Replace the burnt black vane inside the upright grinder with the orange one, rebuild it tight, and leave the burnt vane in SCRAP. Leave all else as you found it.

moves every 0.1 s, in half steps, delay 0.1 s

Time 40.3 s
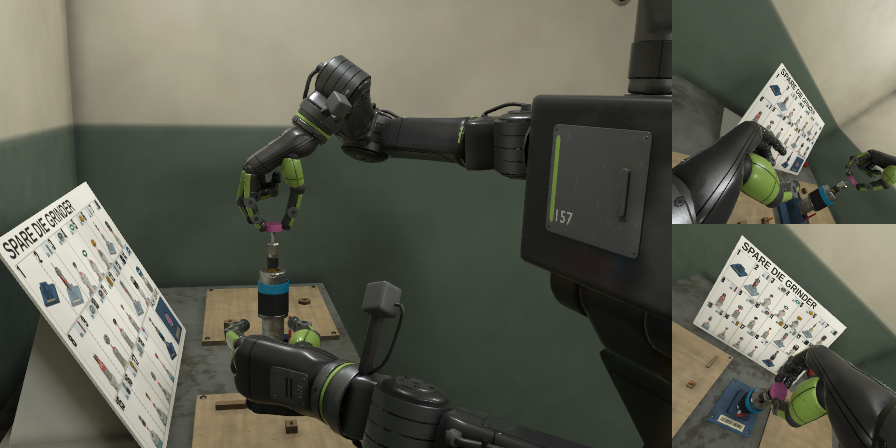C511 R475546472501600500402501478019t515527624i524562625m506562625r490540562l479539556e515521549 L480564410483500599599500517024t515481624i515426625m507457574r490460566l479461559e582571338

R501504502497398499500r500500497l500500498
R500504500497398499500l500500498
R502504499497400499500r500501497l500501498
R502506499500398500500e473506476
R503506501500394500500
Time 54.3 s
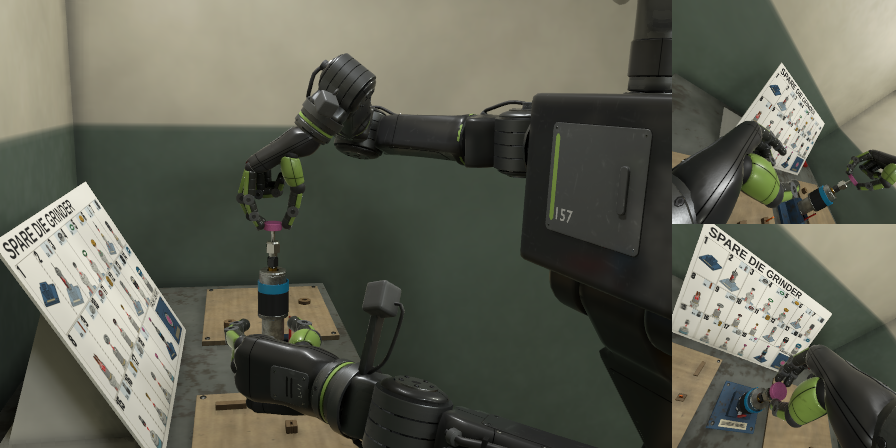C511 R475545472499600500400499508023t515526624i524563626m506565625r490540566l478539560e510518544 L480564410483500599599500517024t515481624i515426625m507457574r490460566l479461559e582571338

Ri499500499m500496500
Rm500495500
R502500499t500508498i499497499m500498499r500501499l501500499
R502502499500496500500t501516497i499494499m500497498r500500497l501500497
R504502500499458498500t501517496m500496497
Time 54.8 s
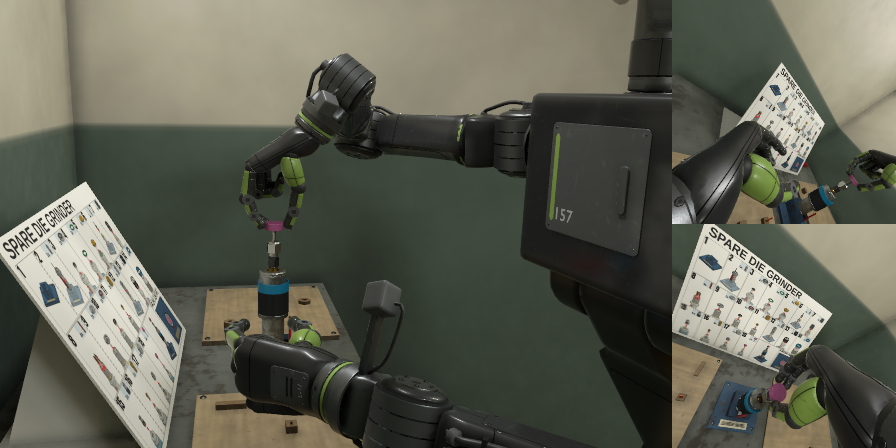C511 R475545472499600500400499508022t515524624i523562625m506560625r490540566l478539560e510518544 L480564410483500599599500517024t515481624i515426625m507457574r490460566l479461559e582571338

R504502500499414498500i499493498m500494497r500500497l501500497
R503502503500398500500t501515496i499491497m500492497r500500497l501500498
R503502503498398501500t501518495i499490497m499491497r500500497l500500498
R502504499497400499500r500500497l500500498
R500504500497404499500r500500497l500500498
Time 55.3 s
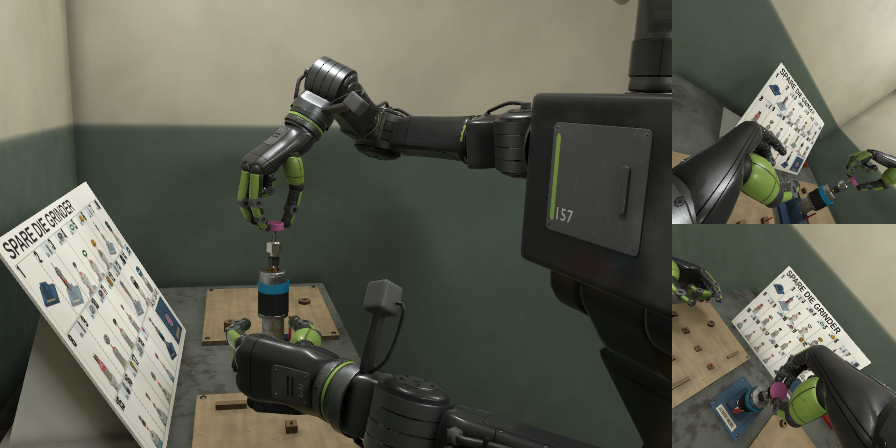C511 R475546472500600501419500441019t516528624i524562625m506561625r490540561l479539555e521520555 L480564410483500599599500517024t515481624i515426625m507457574r490460566l479461559e582571338

R500504500497402499500l500501498
R502504499497398499500r500501498l500501498e474504478
R503506501500394500500
R503506501500392500500
R504506499499390498500r499501499l500501499
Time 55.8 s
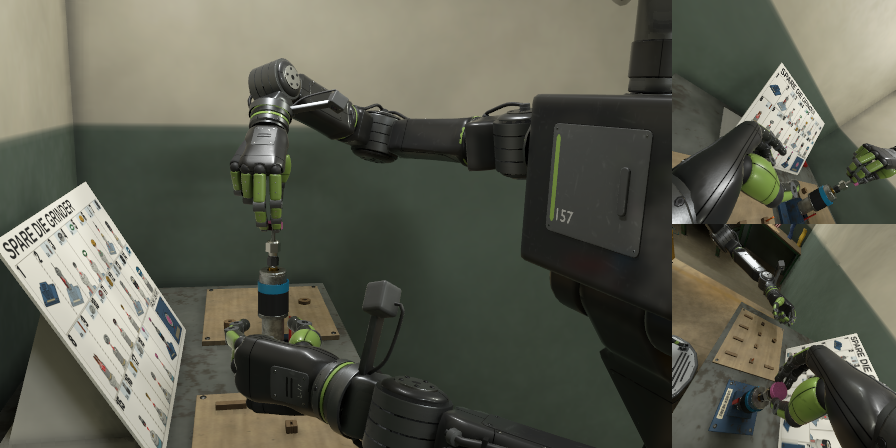C511 R475546472499600500501500400019t516528624i524562625m506561625r491540558l479540552e516521551 L480564410483500599599500517024t515481624i515426625m507457574r490460566l479461559e582571338

R502506499499388498500
R502506499499404498500t500511497i499494498m500495498
R504506500502448499500t500502500i500499500m500499500r501500500l500499500
Rt500498500i500502500m500502500r501499501l500499501
R503506503t500497500i500504500m500504500
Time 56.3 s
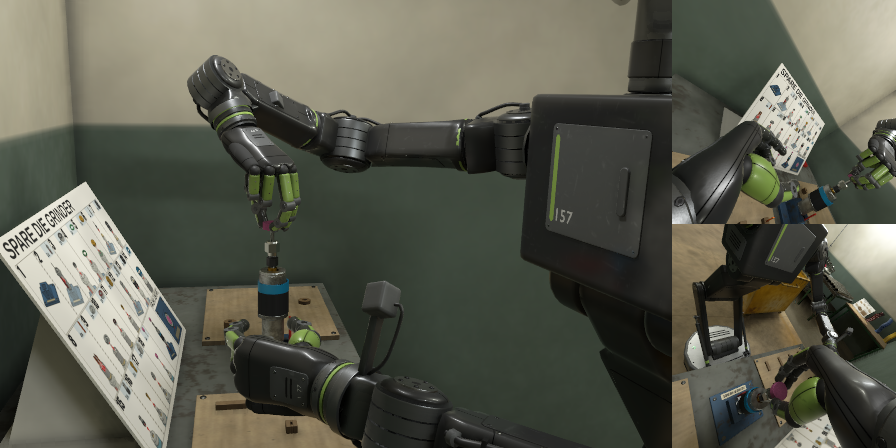C511 R475546472500600499576500434020t516527624i524562625m506561625r490541557l478541551e503524534 L480564410483500599599500517024t515481624i515426625m507457574r490460566l479461559e582571338

R503502501500500500500t500493500i500509500m500510500r500500502l501500501
Rt500492500i500509500m500511500r500499502l500500503
Rt500497500m500507500r499501504l500499503
Rm501503500r499500504
R502498499500518500500r500499503l501498503
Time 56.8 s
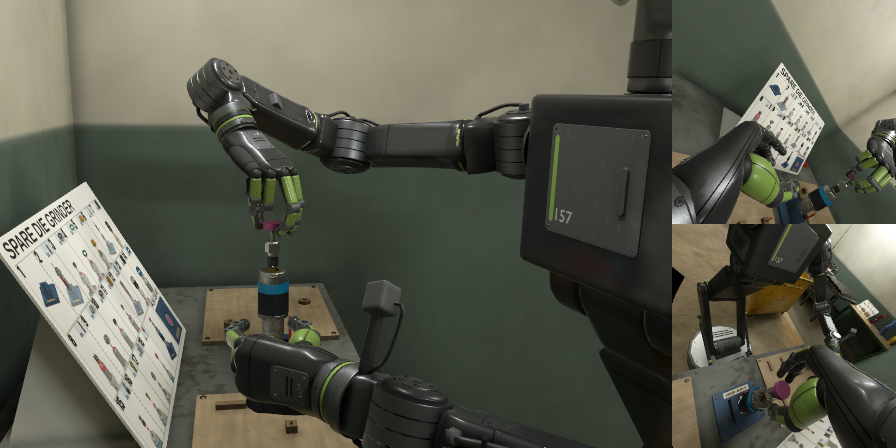C511 R475547472500600500576500435039t515519624i524573625m506573625r491540560l478540554e503524534 L480564410483500599599500517024t515481624i515426625m507457574r490460566l479461559e582571338

R503496501500560500500r500499503l501499503e527494545
R503496503501594502500
R505494502501608502500r500500502
R504494500500610500500r500501502l500500501
R501494497498608501500
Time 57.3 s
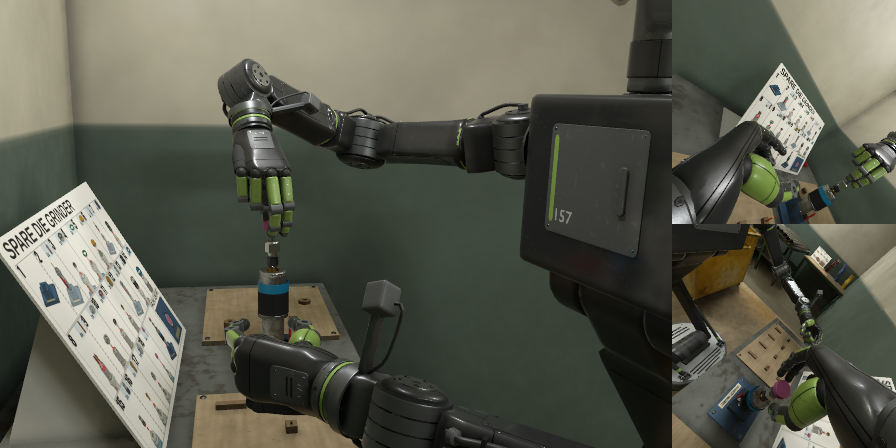C511 R475547472500600501525501403038t515520624i524573625m507573625r490539565l479538558e513523547 L480564410483500599599500517024t515481624i515426625m507457574r490460566l479461559e582571338

R501496497499604503500l500501501
R503496497501600502500
R503494497500596500500e508484510
R502494499500596500500
R502494499501600502500
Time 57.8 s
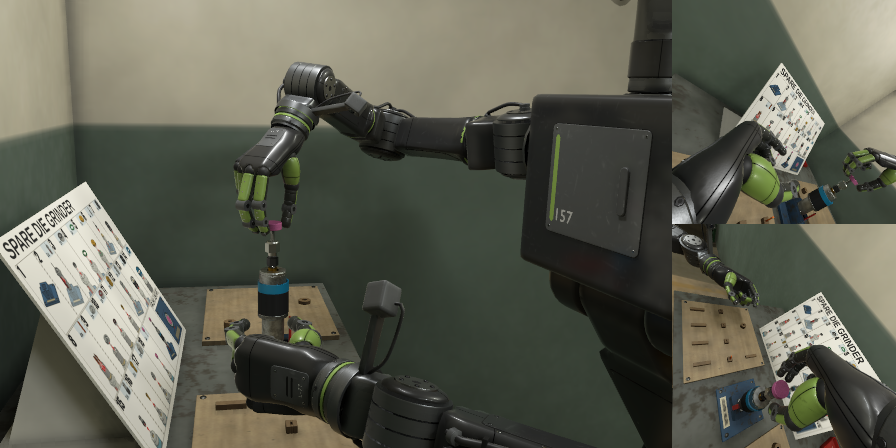C511 R475546472500600500434501425038t515520624i524573625m507573625r490540566l479539559e522520556 L480564410483500599599500517024t515481624i515426625m507457574r490460566l479461559e582571338

R503494497501604502500
R503494497501606502500
R501496497503576501500
R503496497502532499500
R504498500
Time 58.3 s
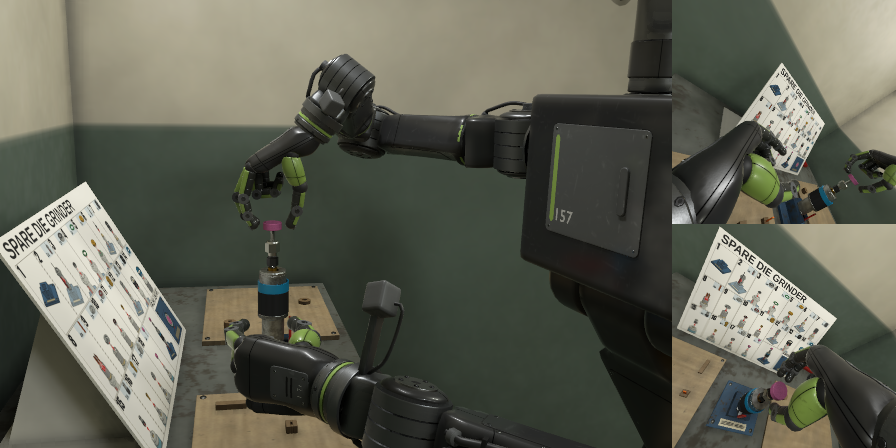C511 R475545472499600499400499505038t515520624i524573625m507573625r490540566l479539559e511518545 L480564410483500599599500517024t515481624i515426625m507457574r490460566l479461559e582571338

hold
hold
hold
Rt500505500i500495500m500496500
hold
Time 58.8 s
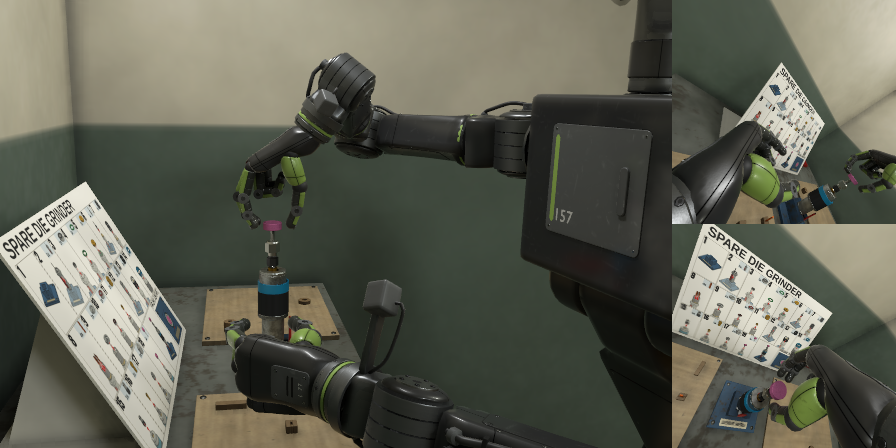C511 R475545472500600500400500508038t515520624i524573625m507573625r490540566l479539559e510518544 L480564410483500599599500517024t515481624i515426625m507457574r490460566l479461559e582571338

Ri500495500m500496500
Rt499504500i499495500m500496500
Rt499504500i500495500m500496500
Ri500495500m500496500
Rt500501500i500497500m500496500
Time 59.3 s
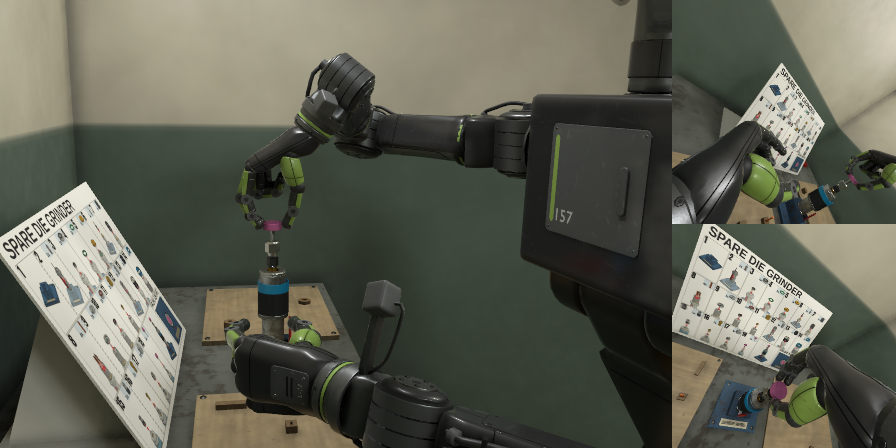C511 R475545472500600500400500508024t515527624i524566625m507567625r490540566l479539559e510518544 L480564410483500599599500517024t515481624i515426625m507457574r490460566l479461559e582571338

Rt500499500i499500500m500496501
Rm500496501
Rt501507498i500496499m500499499r500500499
Rt501515496i499492498m500497497r500500497l500500498
R502500499t501514497l501500497
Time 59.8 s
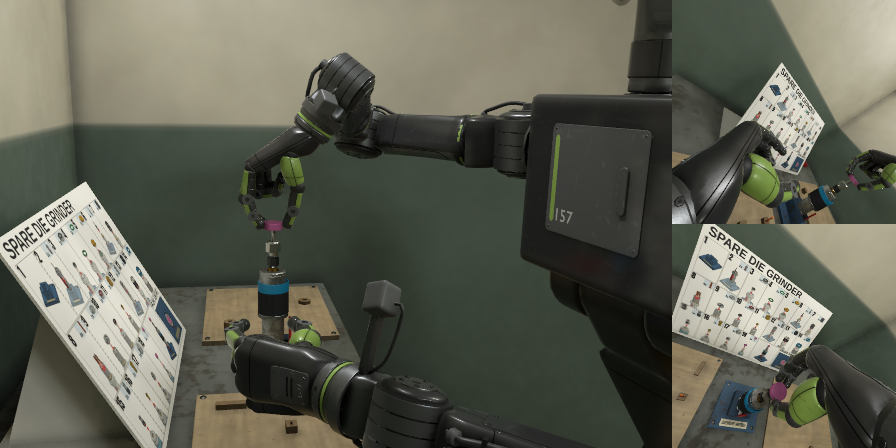C511 R475545472500600500400500508022t515526624i523564625m507563626r490540566l479539559e510518544 L480564410483500599599500517024t515481624i515426625m507457574r490460566l479461559e582571338

R502502499500486500500t501514497m499495498r500500497
R504502500500444500500i499492498m499494498r500500497l501501498
R504502500500408500500t502515496i499491498r500500497l500500498e556504564
R503502503498396501500t502517495i499490497m500493497r500500497l500500498
R503504501497398499500t502519494i498489496m500492497r500500497l500500498
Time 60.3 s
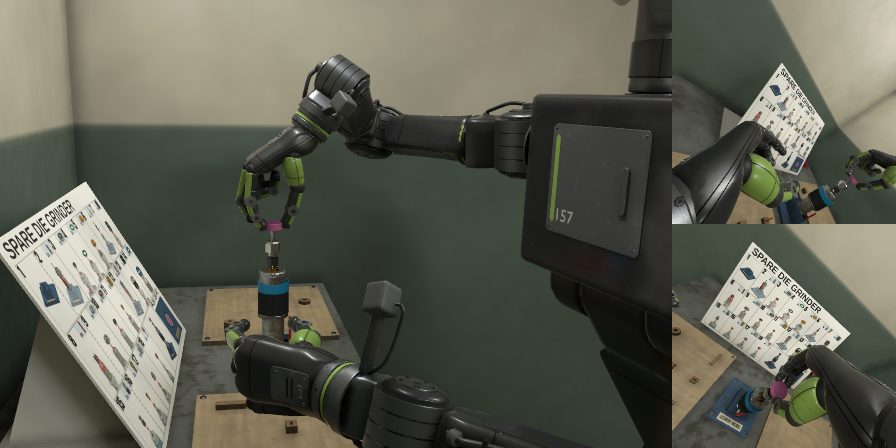C511 R475546472500600501405500470019t515529624i524564626m506563625r490540561l479540555e516519551 L480564410483500599599500517024t515481624i515426625m507457574r490460566l479461559e582571338

R502504499497402499500l500501498
R502504499497402499500r500501497l500501498
R502504499498402501500l500501498
R502504499500398500500
R503506501499392498500r499501499l500501499e454510456
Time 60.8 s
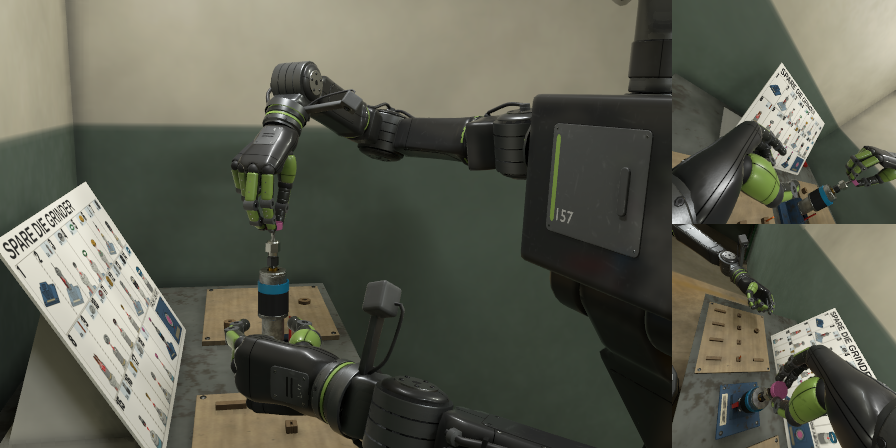C511 R475546472500600500468500405019t515529624i524564625m506563624r490541557l479541552e520521555 L480564410483500599599500517024t515481624i515426625m507457574r490460566l479461559e582571338

R502506499499390498500
R504506499499390498500
R504506499499390498500t502517495m500493498r500501499
R502506499500418500500t501508498i499495499m500497499r500501500
R504506500502462499500t500499500i500501500m500501500r500499500
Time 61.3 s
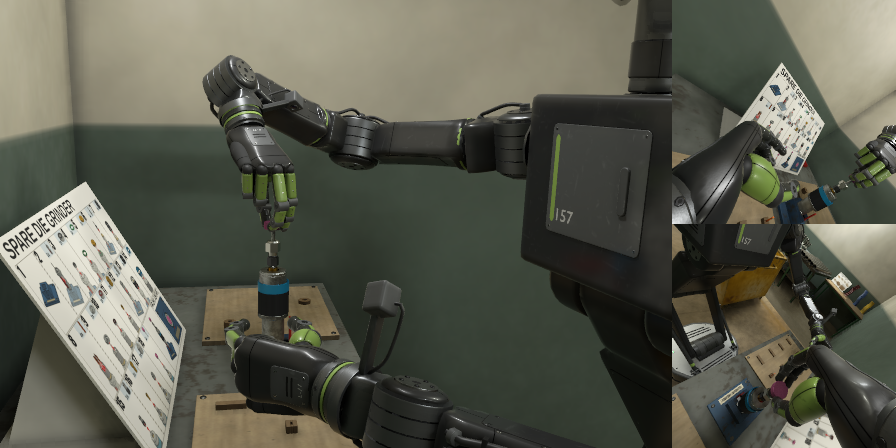C511 R475546472500600499564500423019t515529624i524564625m506563624r490542556l478542551e506523537 L480564410483500599599500517024t515481624i515426625m507457574r490460566l479461559e582571338

R505506502502490499500t500498500i500502500m500502500r500499500
Rt500496500i500504500m500504500
Rt500493500i500508500m500509500r500499502l500499502
Rr500499506l501498503
Rm500505501l501498506
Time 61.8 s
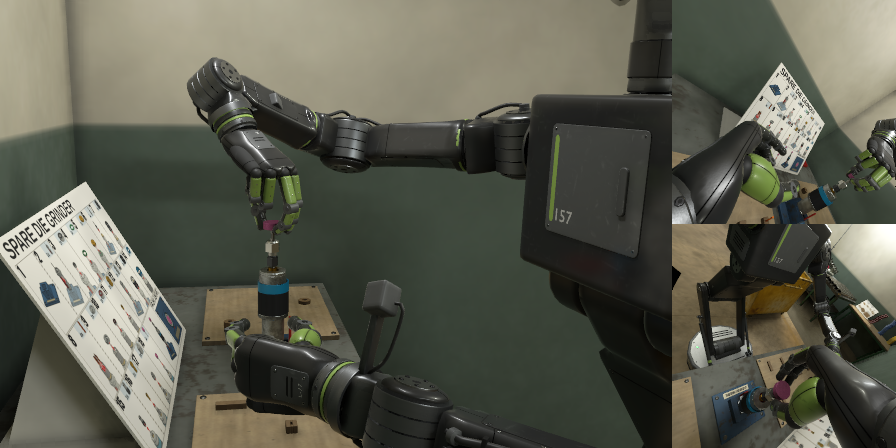C511 R475547472500600500576500435029t515524624i524569625m506568624r490541557l478541551e503524534 L480564410483500599599500517024t515481624i515426625m507457574r490460566l479461559e582571338

hold
R502496499500528500500r500500502l500500503e513494523
R502496499501574502500r500500502l500500502
R503496501501602502500r500500502l500500502
R505496502500610500500r500500502
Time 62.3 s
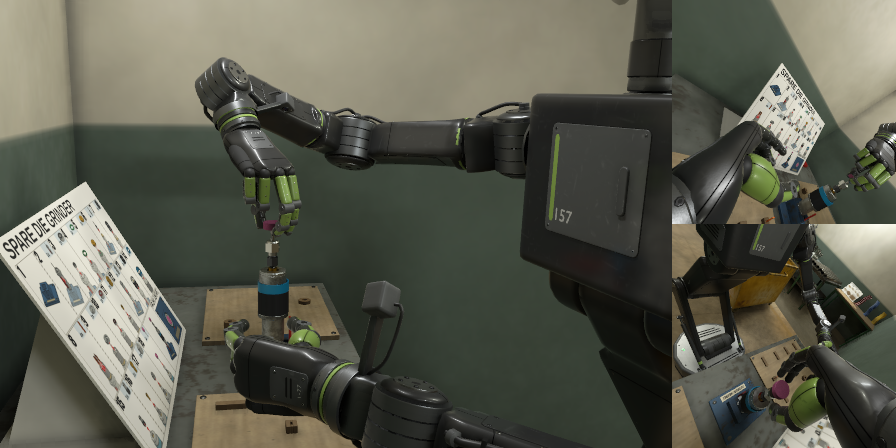C511 R475547472500600500557501417038t515520624i524573625m506573625r490540563l479540558e507523540 L480564410483500599599500517024t515481624i515426625m507457574r490460566l479461559e582570338

R503494501500610500500r500500502
R501494497499606503500
R503496497499602503500
R503494497500598500500e522484523
R503494497500596500500
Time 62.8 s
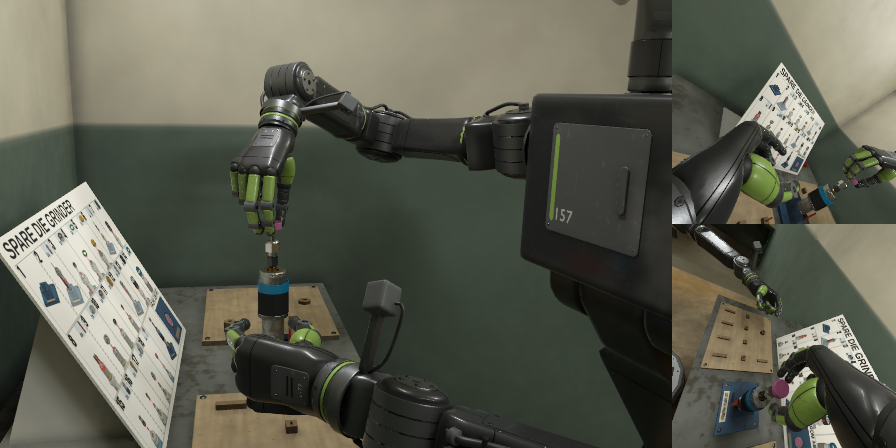C511 R475546472500600501460501409038t515520624i524573625m506573625r490540566l478539559e521521555 L480564410483500599599500517024t515481624i515426625m507457574r490460566l479461559e582571338

R504494499501598502500
R504496499501600502500
R501496497500606500500
R501494497500602500500e439490434
R501494497503562501500
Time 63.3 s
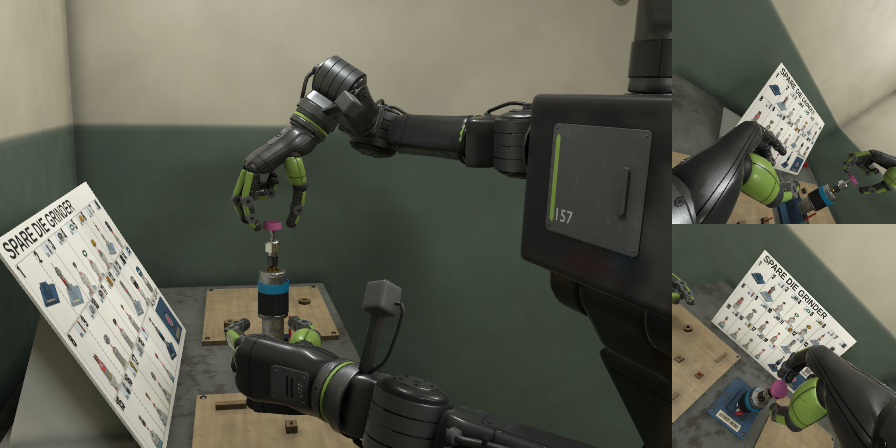C511 R475546472500600499402500480038t515520624i524573625m506573625r490540566l478539559e515518550 L480564410483500599599500517024t515481624i515426625m507457574r490460566l479461559e582571338

R504496499503522501500
hold
Rt500504500i500495500m500495500
hold
Rt500504500i500495500m500495500
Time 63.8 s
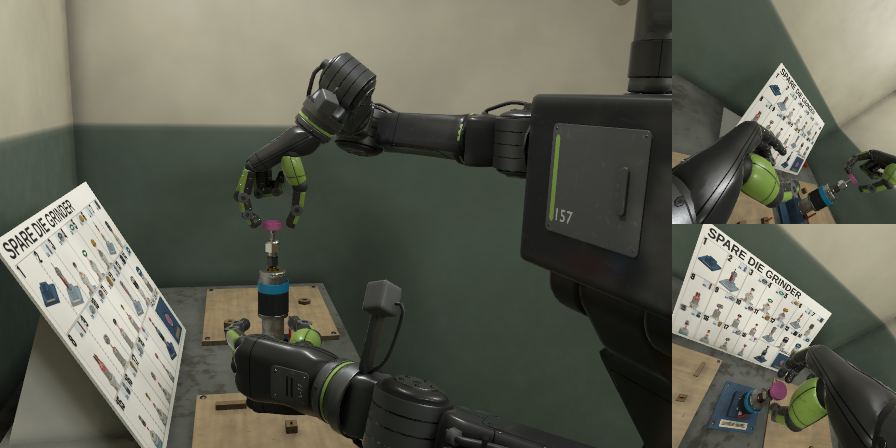C511 R475545472500600499400500508036t515521624i524572625m506572625r490540566l478539559e510517544 L480564410483500599599500517024t515481624i515426625m507457574r490460566l479461559e582571338

Rt500504500i500495500m500495500
Ri500495500m501495500
Rt500503500i500495500m501495500
Rt500504500i500495500m500495500
Rt500503499i500498499m500498499
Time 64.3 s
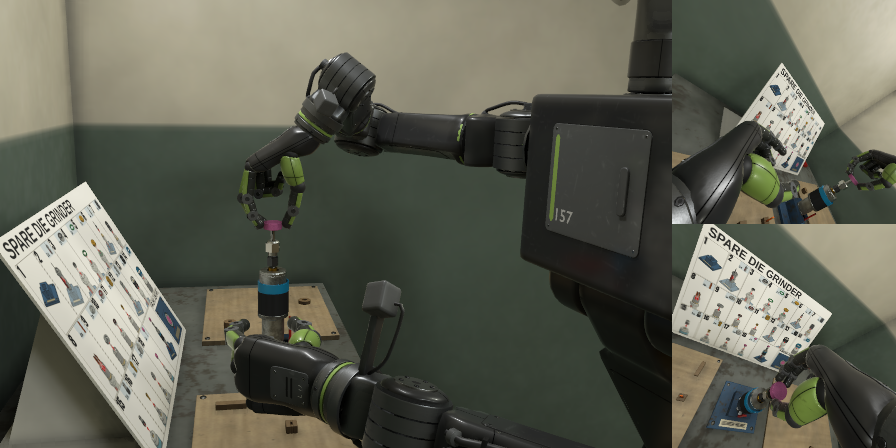C511 R475545472500600500400500508023t515526624i524564626m507564626r490540566l478539559e510517544 L480564410483500599599500517024t515481624i515426625m507457574r490460566l479461559e582571338

Rt501510497i499496498m499496497r500500498l500500499
Rt502518495i499493497m499493496r500500497l501500497
Rt502520494i498491497m499492496
Ri498490497m500492497r500500497l501501497
Rt501518495m500491497r500500497
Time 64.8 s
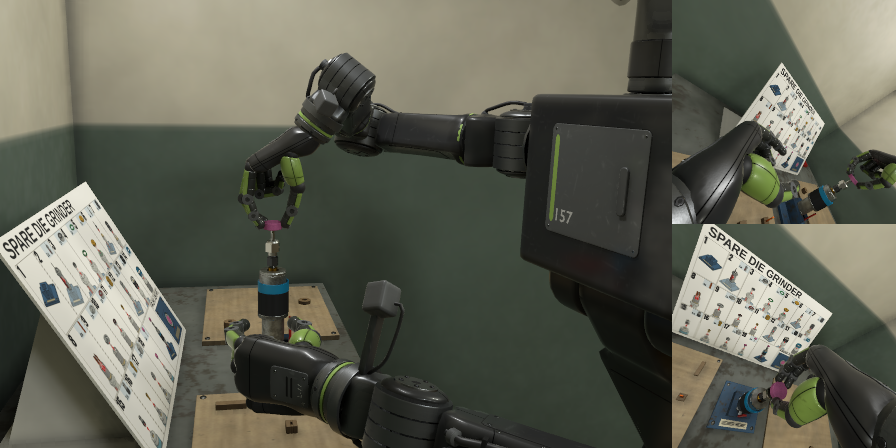C511 R475545472500600500400500508019t515528624i524563625m506562624r490540563l479540557e510517544 L480564410483500599599500517024t515481624i515426625m507457574r490460566l479461559e582571338

R502500499l500500498
R502502499500492500500m500492497r500500497l500500498
R504502499499454498500
R504502500499412498500i499490497r500501497l500501498
R503504503500396500500
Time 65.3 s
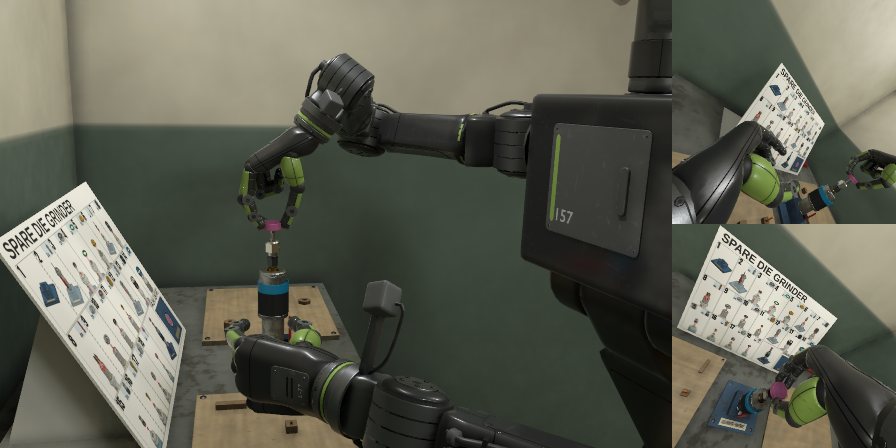C511 R475545472500600500400500493019t515528624i523563625m506562625r490540559l479540554e513518547 L480564410483500599599500517024t515481624i515426625m507457574r490460566l479461559e582571338

R503504503498396501500
R503504501497400499500r500501499l500501498
R502506499497404499500
R502506499500402500500e487506490
R502506499500398500500r499501499
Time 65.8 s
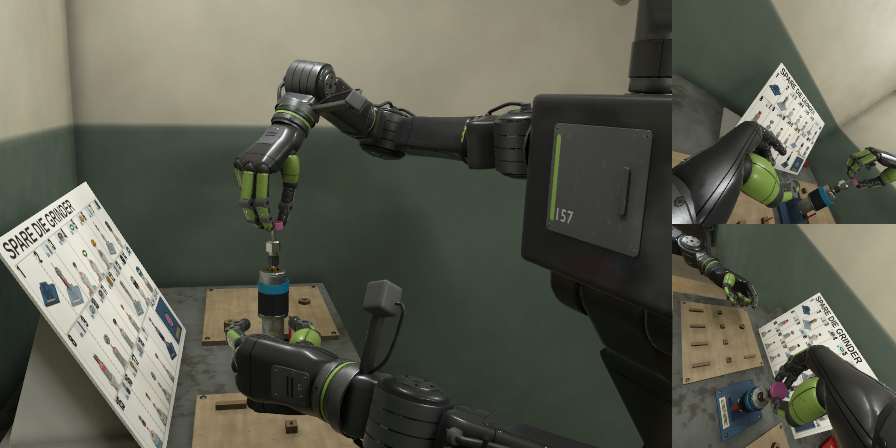C511 R475545472500600500447500415019t515528624i524563625m506561625r490542557l478542551e522520556 L480564410483500599599500517024t515481624i515426625m507457574r490460566l479461559e582571338

R502506499499394498500
R504506499499390498500
R504508500499388498500e439506428
R503508501499388498500e443504422
R503508501499410498500t500510498i499494499m500496499e452502429
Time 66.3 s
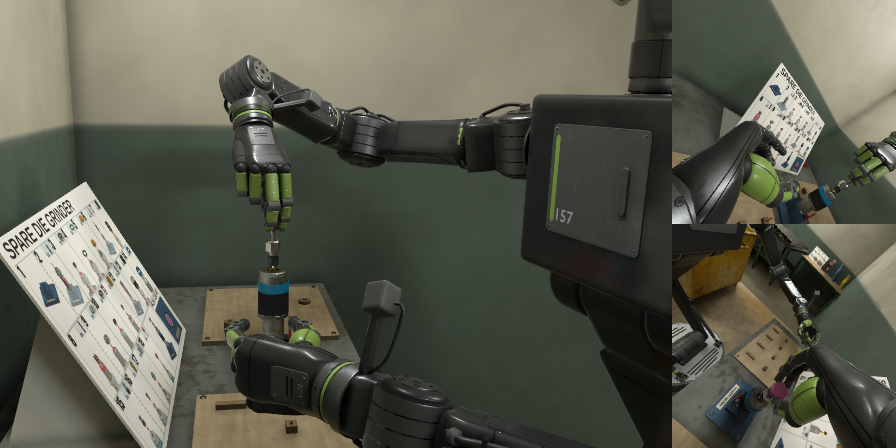C511 R475545472499600500543500410019t515528624i524563625m506561624r490542556l478542550e509522543 L480564410483500599599500517024t515481624i515426625m507457574r490460566l479461559e582571338

R504508499501454497500t500501500i500499500m500499500e475500460
R504506500502486499500t500498500i500502500m500502500
R503502503t501496500i500504500m500504500
Rt501492500i500509500m500511500r500499502l500499501
Ri500509500m500510500r500499504l500499503
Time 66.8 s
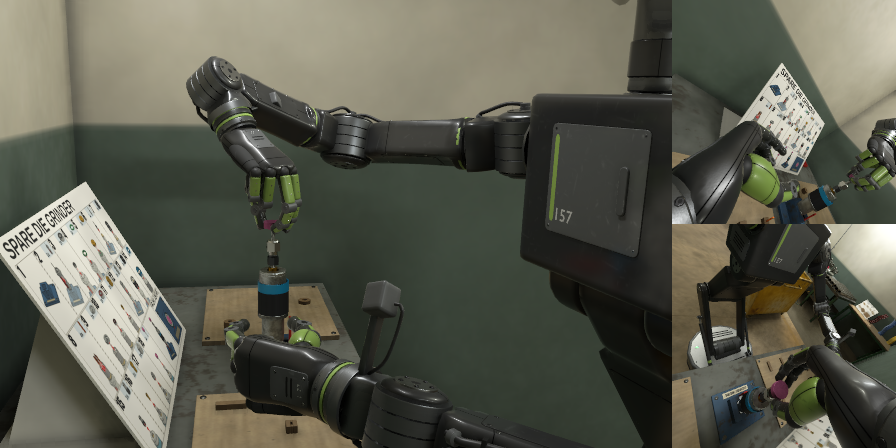C511 R475547472500600500576500435024t515526624i524565625m506563625r490542556l478542550e504522534 L480564410483500599599500517024t515481624i515426625m507457574r490460566l479461559e582571338

Rt500497500i500505500l501498506
Rm500502501r500499506l500499504
R504498499500520500500
R504498499501564502500r500499505l500500502
R503496501501598502500r500500502
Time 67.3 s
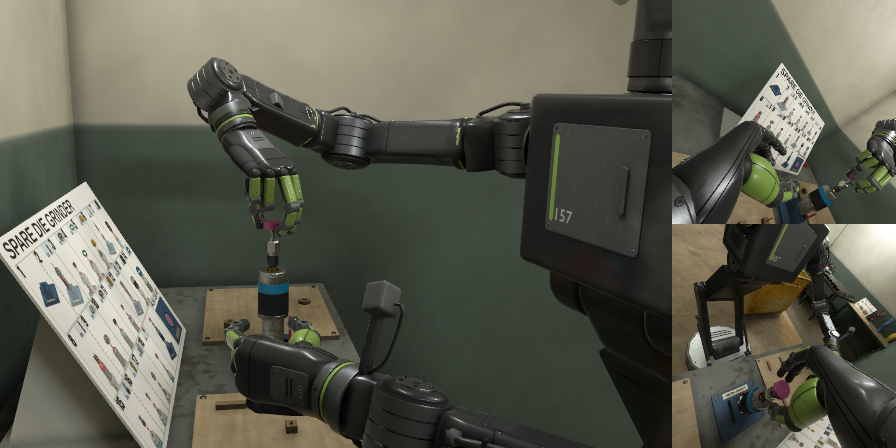C511 R475547472500600500572500430038t515520624i524573625m506573625r490540563l478540556e504522536 L480564410483500599599500517024t515481624i515426625m507457574r490460566l479461559e582571338

R503494503500610500500r500500502
R503496501500610500500l501500502
R503496497501606502500
R503496497501602502500
R503496497499600503500l500499501e526482526
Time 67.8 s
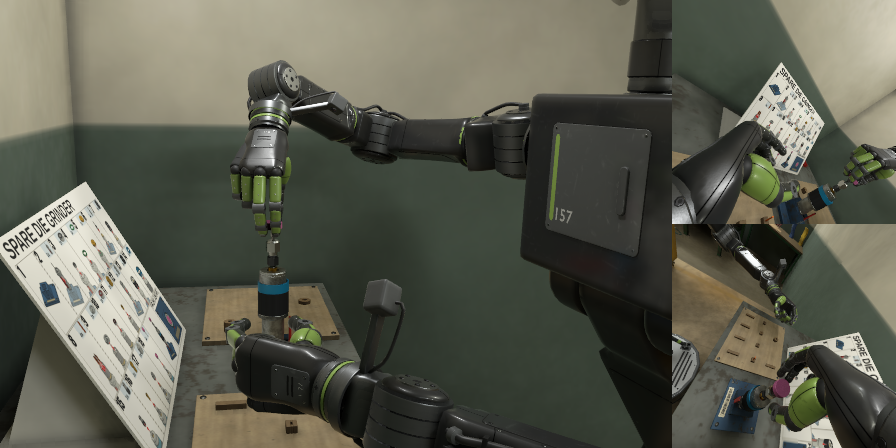C511 R475547473500600501482501402038t515520624i524573625m506573626r490540566l479540559e519521553 L480564410483500599599500517024t515481624i515426625m507457574r490460566l479461559e582571338

R503496497498598501500
R502494499500596500500
R502496499500598500500
R503496497501604502500
R503496497503606501500
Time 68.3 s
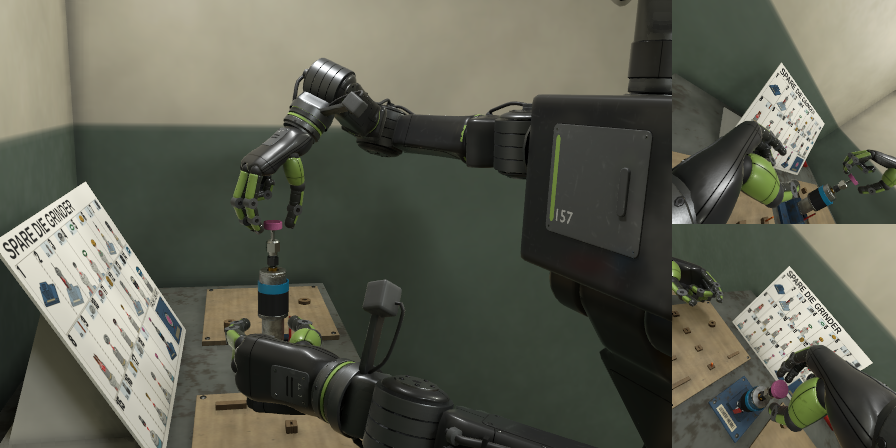C511 R475546472501600500410500456038t515520624i524573625m506573626r490540566l478539560e519518554 L480564410483500599599500517024t515481624i515426625m507457574r490460566l479461559e582571338

R501496497503572501500
R502496499503528501500
R504498500
hold
hold
